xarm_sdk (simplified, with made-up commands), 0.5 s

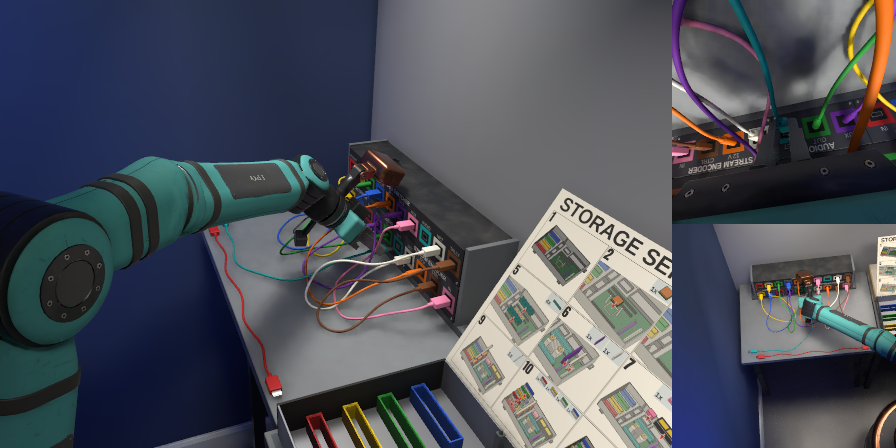R 860 -227 60, 43 -56 -71, 80 60 0, 14. Camera -97 -401 641, 85 23 -48, 27 -96 2
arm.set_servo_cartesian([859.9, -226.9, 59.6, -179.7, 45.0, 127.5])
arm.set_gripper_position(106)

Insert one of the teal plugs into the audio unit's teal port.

arm.set_servo_cartesian([865.2, -235.2, 59.1, -179.7, 45.0, 127.4])
arm.set_gripper_position(0)
